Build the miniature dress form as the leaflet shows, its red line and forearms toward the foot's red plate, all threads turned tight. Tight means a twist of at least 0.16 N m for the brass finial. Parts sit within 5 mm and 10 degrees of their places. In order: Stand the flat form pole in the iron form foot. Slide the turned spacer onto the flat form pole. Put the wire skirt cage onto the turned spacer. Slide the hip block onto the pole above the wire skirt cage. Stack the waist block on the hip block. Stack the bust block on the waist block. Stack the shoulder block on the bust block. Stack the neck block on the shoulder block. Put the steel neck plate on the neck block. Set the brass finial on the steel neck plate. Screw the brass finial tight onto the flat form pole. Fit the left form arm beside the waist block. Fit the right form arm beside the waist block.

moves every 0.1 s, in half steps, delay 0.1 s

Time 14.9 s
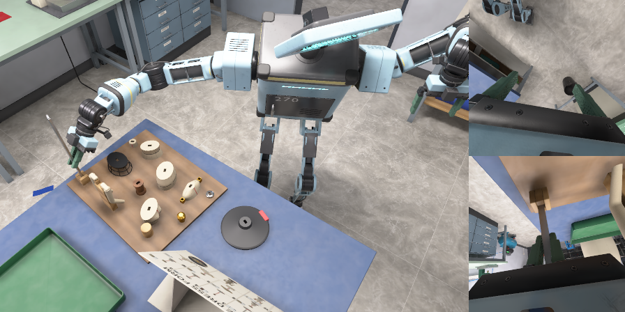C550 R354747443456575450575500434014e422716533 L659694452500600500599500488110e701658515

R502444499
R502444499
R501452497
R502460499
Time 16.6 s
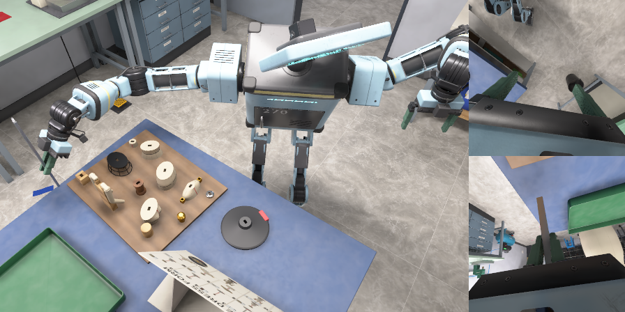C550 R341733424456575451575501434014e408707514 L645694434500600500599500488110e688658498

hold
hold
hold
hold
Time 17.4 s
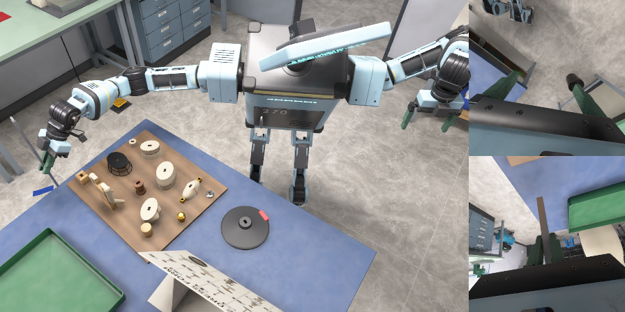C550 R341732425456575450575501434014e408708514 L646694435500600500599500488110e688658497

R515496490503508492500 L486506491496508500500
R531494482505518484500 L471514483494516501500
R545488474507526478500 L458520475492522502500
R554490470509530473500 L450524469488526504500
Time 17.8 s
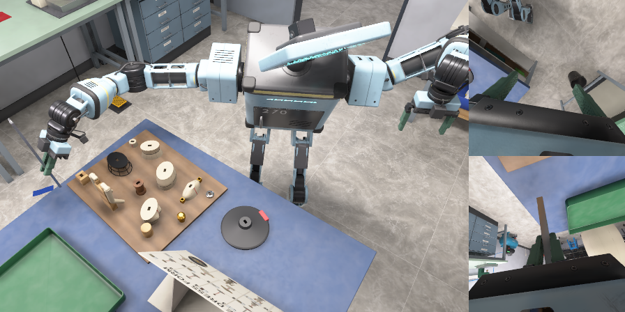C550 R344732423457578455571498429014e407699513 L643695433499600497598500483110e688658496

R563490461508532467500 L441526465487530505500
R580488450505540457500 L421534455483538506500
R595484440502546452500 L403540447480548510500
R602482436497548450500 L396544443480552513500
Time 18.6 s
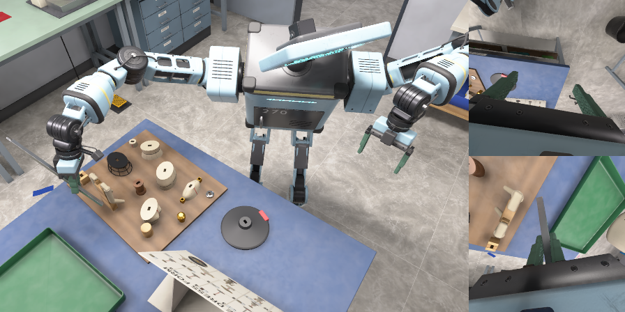C550 R379725401493596471507472404014e416670486 L607711413480596479570500429110e679650472

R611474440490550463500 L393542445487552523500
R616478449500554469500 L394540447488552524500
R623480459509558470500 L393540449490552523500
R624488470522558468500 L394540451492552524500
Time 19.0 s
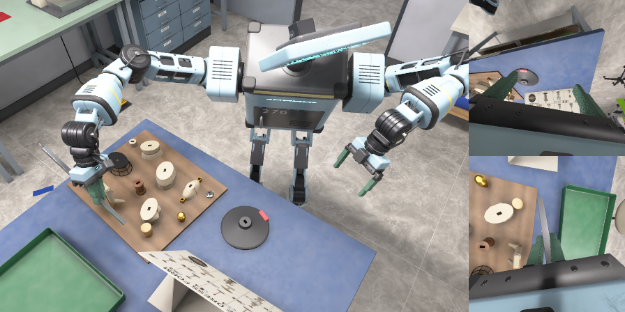C550 R402721388506593465462469413008e421665481 L584720402459589483539500408110e670653453

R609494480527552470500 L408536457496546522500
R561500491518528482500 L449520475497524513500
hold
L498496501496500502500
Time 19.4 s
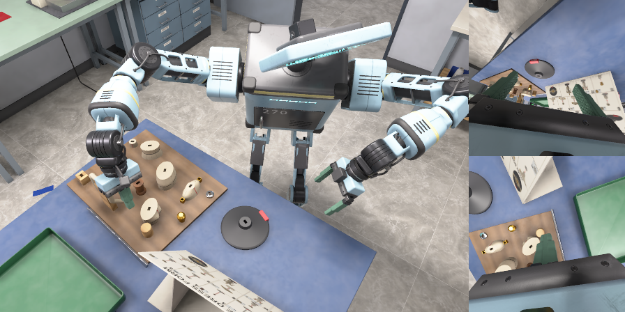C550 R424719383512596476431491428000e429658472 L566728394444583495510501400110e661663436

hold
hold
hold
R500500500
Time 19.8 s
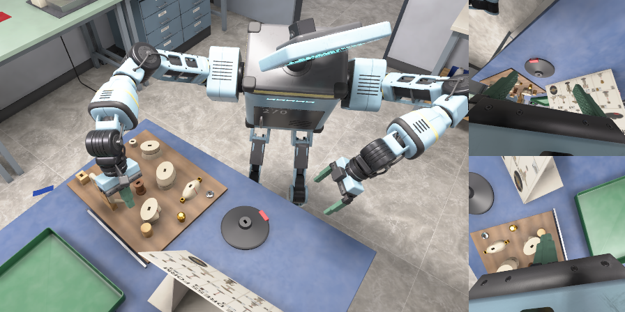C550 R423719384513596476431492428000e429659472 L566727394443582494509499400110e661663436

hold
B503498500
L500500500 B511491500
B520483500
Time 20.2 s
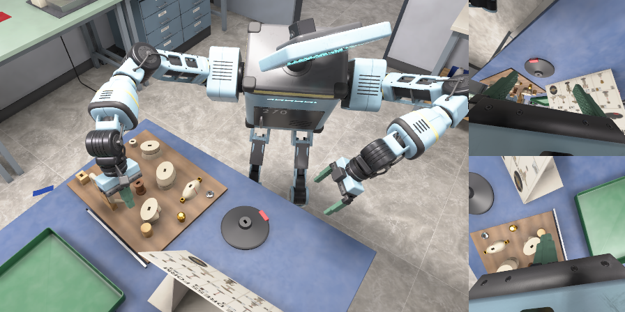C550 R423718384513596476431491428000e429659472 L566727394443582494509499400110e661663436

B526478500
B526479500
B519485500
hold
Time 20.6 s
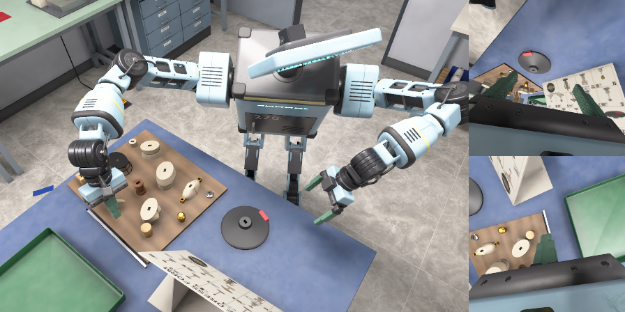C550 R413719374513596476431492428000e420659463 L556727385443582494510499400110e652663427

hold
hold
hold
hold
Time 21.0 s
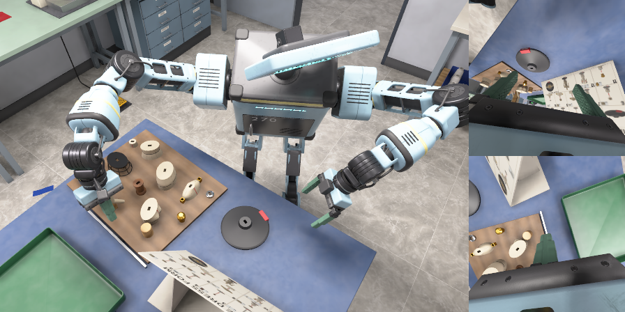C550 R413718373513596476431491428000e418659461 L555727384443582494510499400110e650663426

hold
hold
hold
hold
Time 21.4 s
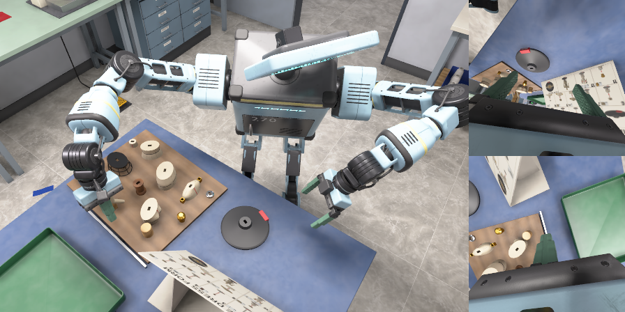C550 R412719373513596476431492428000e418659461 L555727383443582494510499400110e650663426

hold
R509518491498500496522
R520538483499498494500
R533566472499496489500
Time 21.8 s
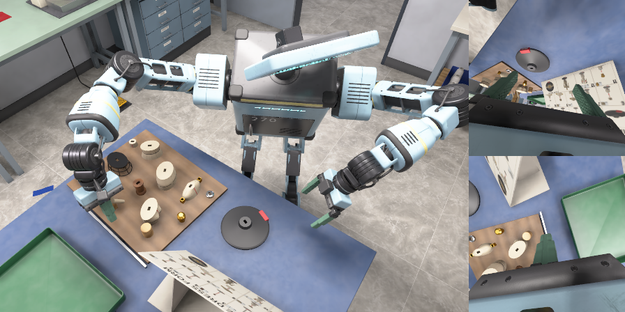C550 R413720372514596475431492428002e418659461 L555727383443582494509499400110e650663426

R542584463497496486500
R547600460495496482500
R549604459494496483500
R540598468496498488500
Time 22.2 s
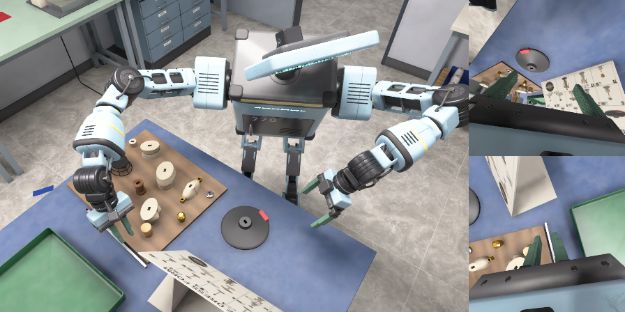C550 R421737365524594475432497426022e418668453 L555727383443582494510499400110e650663426

R528588476498498492500
R519584484
R512582492498500496500
R508566494
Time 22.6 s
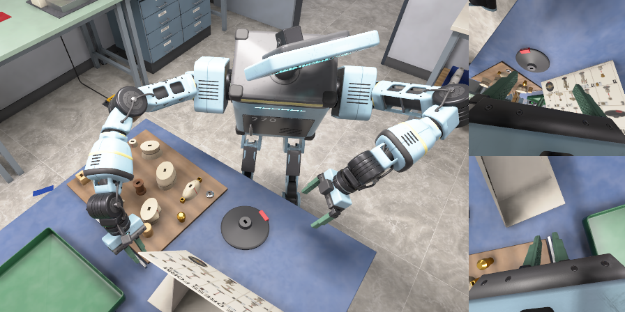C550 R428756359531591474434501425022e420680445 L555727383443582494510499400110e650663426

R504550495
R504526498
hold
hold
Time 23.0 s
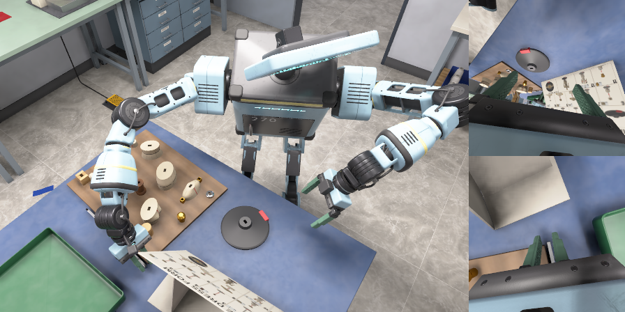C550 R429768358531591473434501425022e420686442 L555727383443582494510499400110e650663426

R500500500
hold
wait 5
R502498499
hold
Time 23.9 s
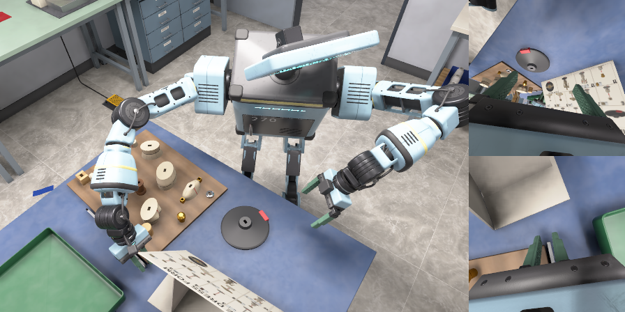C550 R429767358531591473434501425022e420686442 L555727383443582494510499400110e650663426

hold
hold
R500512500
R499522498
R496526497
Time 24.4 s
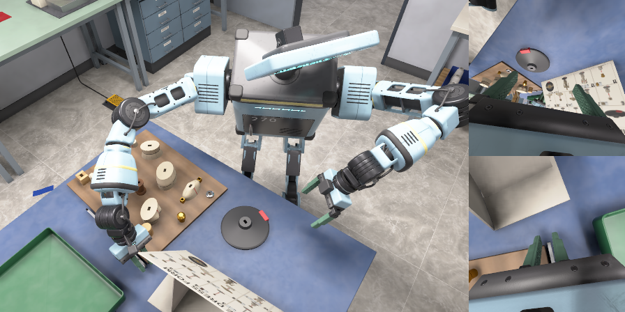C550 R429768358531591473434501425022e420686442 L555727383443582494510499400110e650663426

R495522496
R495514494
R491504491
R487500484
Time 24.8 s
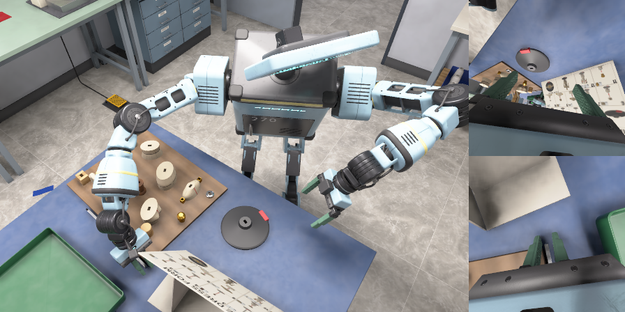C550 R428772357531591473434501425022e421690441 L555727383443582494510499400110e650663426

R484500481
R481502481
R479500481
R483494484
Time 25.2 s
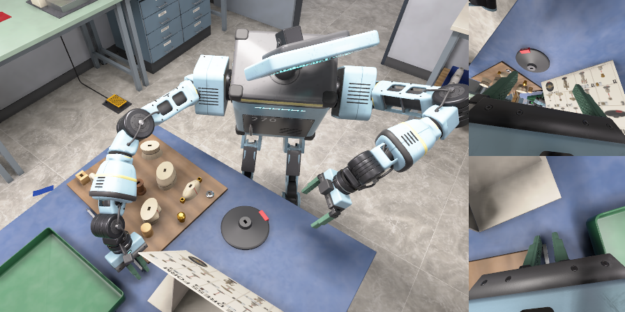C550 R425772354531591473434501425022e424694438 L555727383443582494510499400110e650663426

R484488490
R488478502
R489470517502502504504
R474466536505504506500
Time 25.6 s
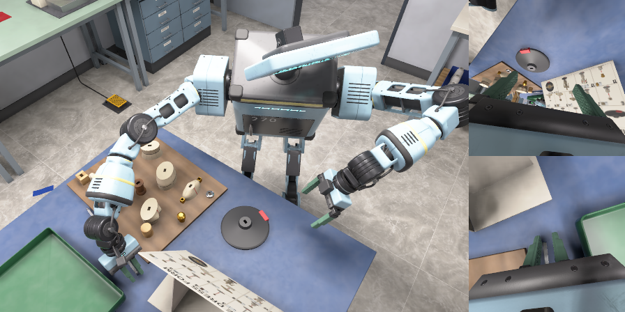C550 R422770352531591473434501425022e425695436 L555727383443582494510499400110e650663426

R457468552509508509500
R444468565513510511500
R439466570513510511500
R437466571513508511500
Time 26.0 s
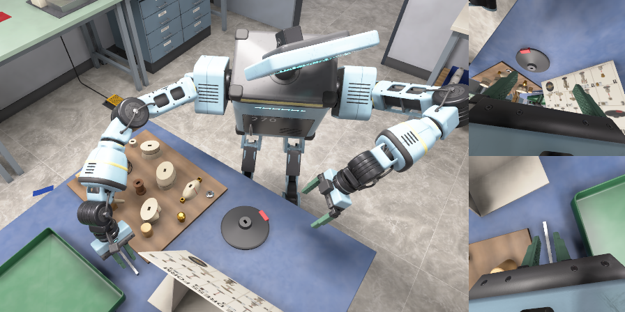C550 R414763362524594477430501429026e419685444 L555727383443582494509499400110e650663426

R440468567513508511500
R452474552512508510500
R467482537508506507500
R484492517505502504500
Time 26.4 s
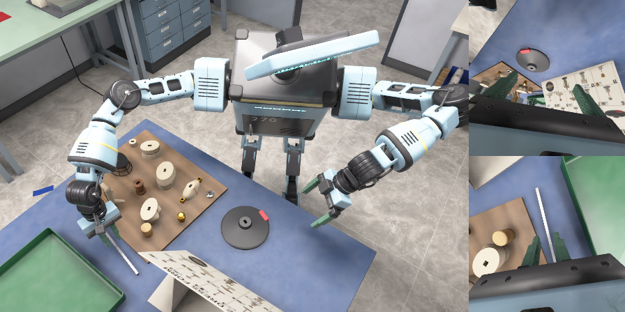C550 R402756376516597484425501434026e414676454 L555727384443582494509499400110e650663426

R494498505
hold
hold
hold
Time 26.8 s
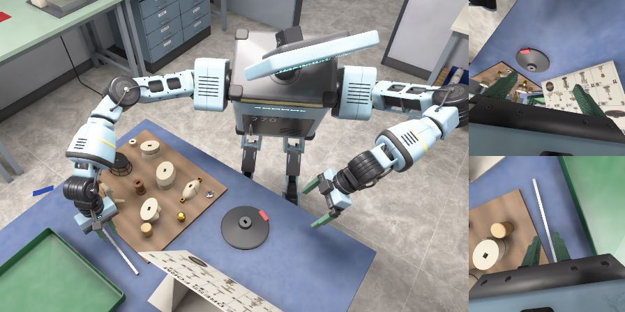C550 R400755379514598485424501434026e413675455 L555727383443582494510499400110e650663426

R500514500
R500532500500498500500
R499548498500496500500
R499556498500494500500
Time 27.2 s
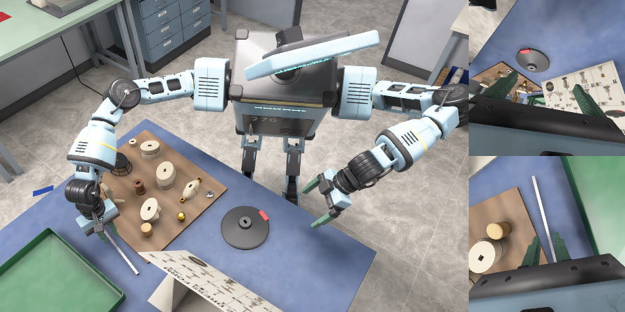C550 R400760379514598486425501434026e413677454 L555727383443582494510499400110e650663426

R499554498
R501546497
R502536499
R502530499
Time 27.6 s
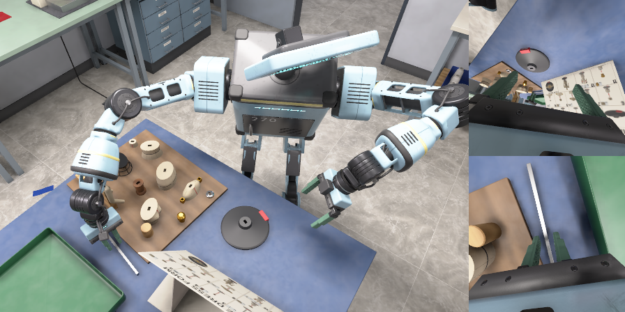C550 R399771378514598486427501432026e414683451 L555727383443582494510499400110e650663426

R502518499
hold
hold
R500500500500500500474
hold
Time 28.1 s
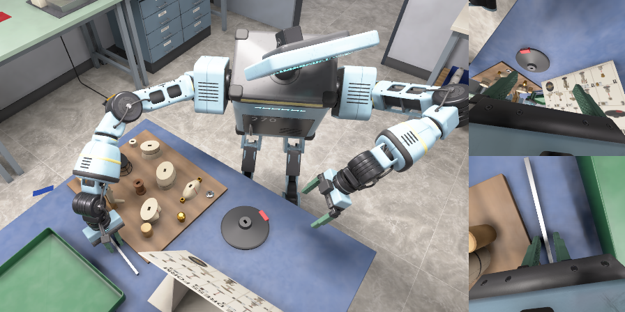C550 R400774378514598486427501432026e414685450 L555727383443582494509499400110e650663426

hold
hold
hold
hold
R500482500
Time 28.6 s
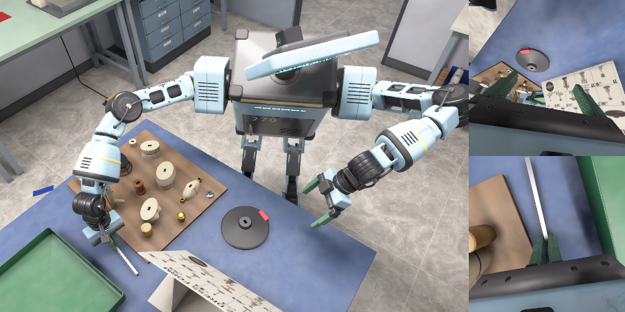C550 R400774378514598486427501432008e414685450 L555727383443582494510499400110e650663426

R500464500
R500450500
R500444500
R500428500
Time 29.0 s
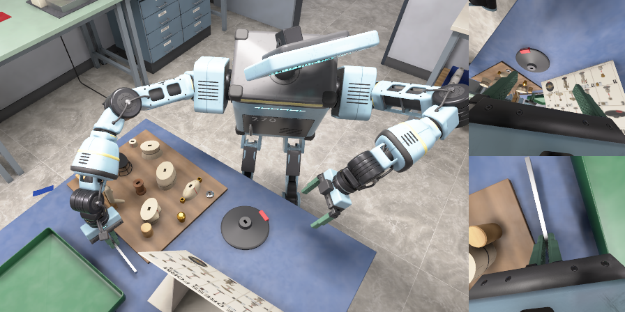C550 R400768378514598486427501432008e414682452 L555727383443582494509499400110e650663426

R500412500
R500394500
R502380499
R502378499
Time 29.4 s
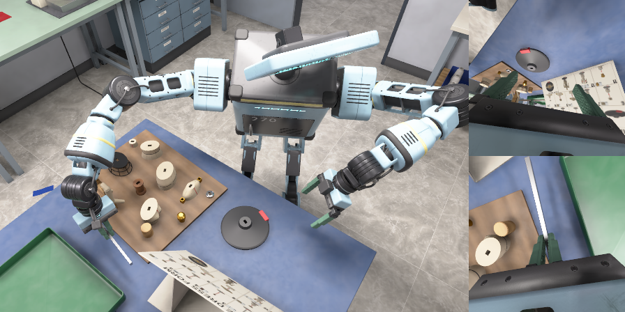C550 R400750378514598486427501432008e414673455 L555727383443582494509499400110e650663426

R502390499
R500418500
R500444500
R500472500
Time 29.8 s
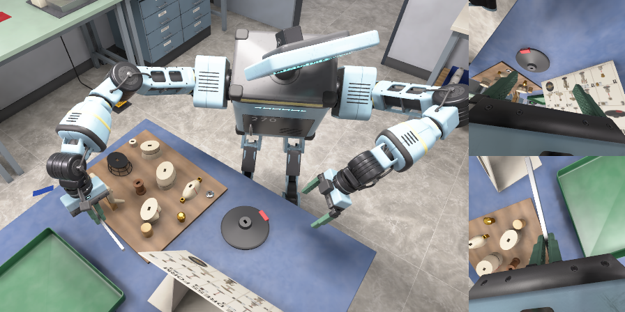C550 R400727378514598486426501432008e417665458 L555727383443582494510499400110e650663426

hold
R500498500
hold
hold
R500498500 B497504500
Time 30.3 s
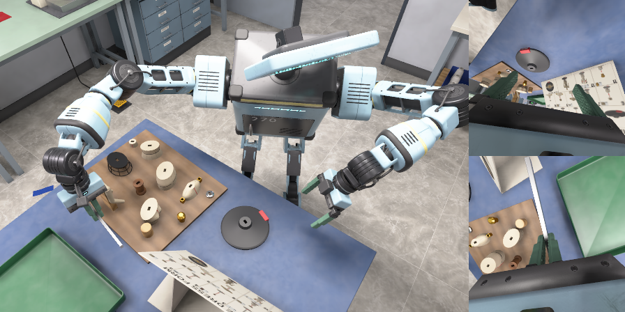C550 R400724378514598486427501432008e417663458 L555727383443582494510499400110e650663426

B493512500
B488520499
B484526499
B482530499
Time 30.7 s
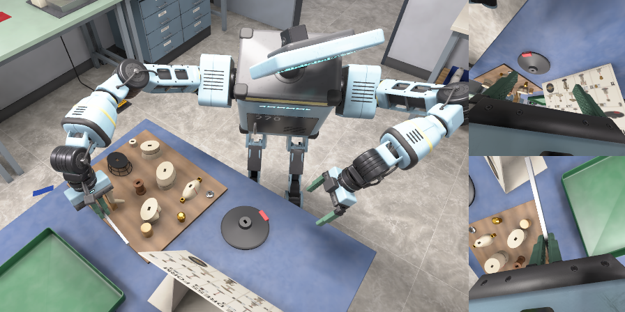C550 R406724381515598486426501432008e422664460 L560727386443582494509499400110e655663428

B481531500
B481531500
B482528499
B485524499
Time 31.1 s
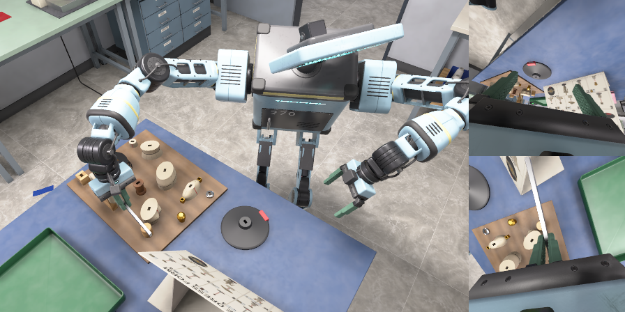C550 R420724388514598486426501432008e436664466 L575727393443582494509499400110e669663434

B489517499
B494509500
hold
hold
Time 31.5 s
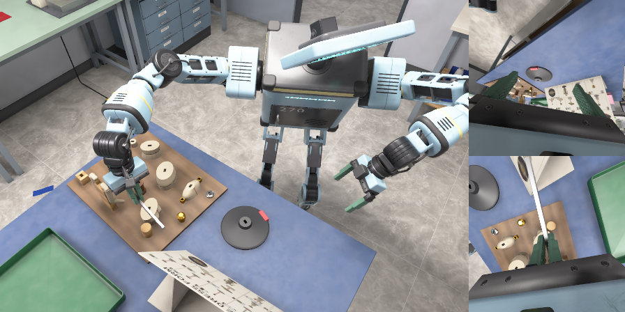C550 R427724391514598486426501432008e444663471 L582727396443582494509499400110e677663438

hold
hold
hold
hold
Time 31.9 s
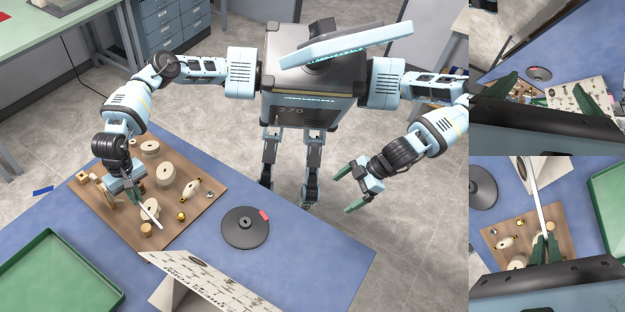C550 R426724391514598486426501432008e444664471 L581727396443582494509499400110e677663438

hold
R511498503505514504500
R523496506512532510500
R539494509521550514500e523476488
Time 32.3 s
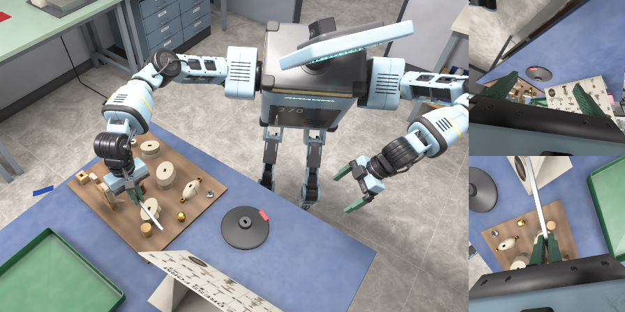C550 R427724391513598487424501435008e445663471 L581727396443582494509499400110e677663438

R551496512527562513500e518492482
R557498514531568511500e518506473
R557496515533568508500e517518464
R560496516533568503500e514530457
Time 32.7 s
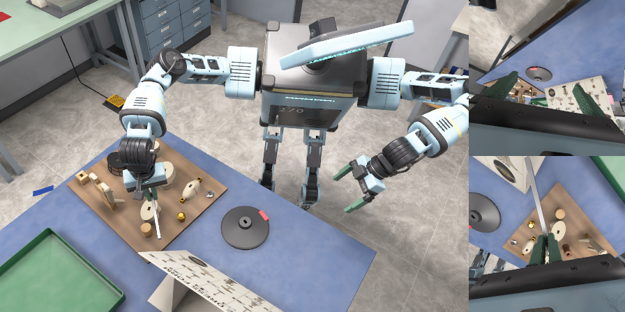C550 R438723394500600505402501480008e449660467 L581727396443582494509499400110e677663438

R562494515533570499500e517530460
R562496515533570494500
R566494515534570492500
R567492513531570486500
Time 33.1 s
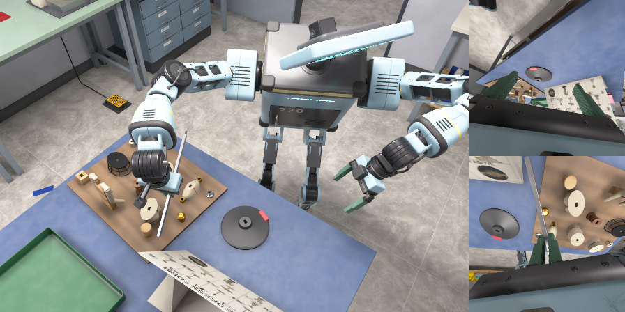C550 R451722397510596528405500532008e453665459 L581727396443582494509499400110e677663438

R568492510529570483500
R570492509527570477500
R571490506523572475500
R569488503519572472500
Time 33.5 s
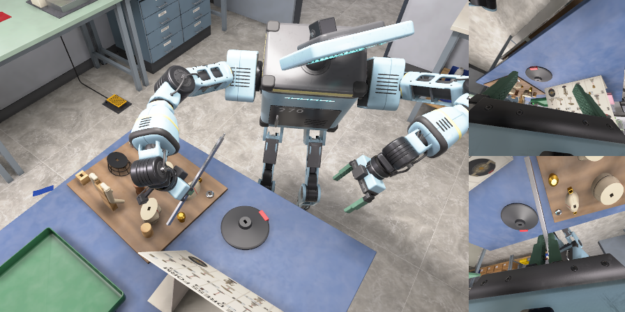C550 R466721399538586535434499575008e455667455 L581727396443582494509499400110e677663438

R568486501516570469500e452504547
R567486499512572467500
R563484497507572465500
R563486495502572465500
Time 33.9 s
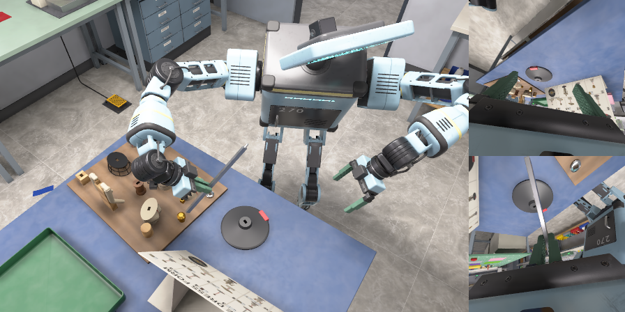C550 R479719399566573518475498597008e446668464 L581727396443582494509499400110e677663438

R560484494496572466500
R554484492492570466500
R552484491488568468500
R548488493485566472500
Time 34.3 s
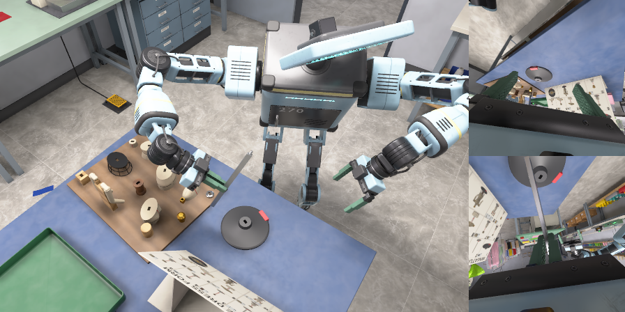C550 R494716397581552473532499595008e435669482 L581727396443582494509499400110e677663438

R544488493484562474500
R538490496482558478500
R534494496480554483500
R530498498481550485500
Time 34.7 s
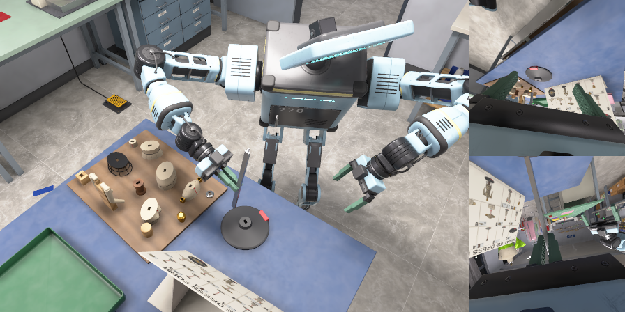C550 R504715395568533434570499571008e429674494 L581727396443582494509499400110e677663438

R522516500485538488500
R513540503490524494500
R505546502494510497500
R503536501
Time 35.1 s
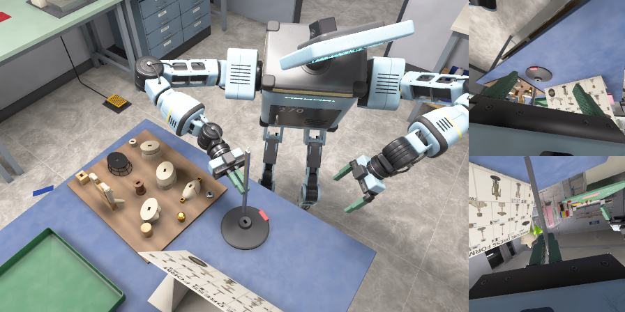C550 R509720395552522417585499553008e428683491 L581727396443582494509499400110e677663438

R501520502
hold
hold
hold
R500500500
